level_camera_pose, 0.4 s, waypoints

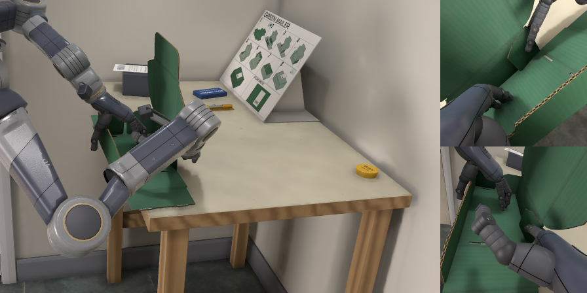R -76 569 1107, -31 95 4, 7 -2 100, 80, tips 106 54 50, 21 139 101, -2 158 96, -18 145 98, -39 123 85. L -203 572 1264, -2 100 -1, -96 -2 -26, 96, tips 16 8 123, 21 -106 124, 4 -112 124, -12 -107 122, -28 -103 103. Base. Camera 1389, 4 40 92, 100 -9 0
R481642527469595504507498600080t500500500i500500500m500500500r500500500l500500500 L449643566498600499404498474096t500500500i500500500m500500500r500500500l500500500 B500500500

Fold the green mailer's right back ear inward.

R480643527469595501504500600082i513506491m514500499 L449645566494600499404494473087t500499500i500500501m499514503l500499499
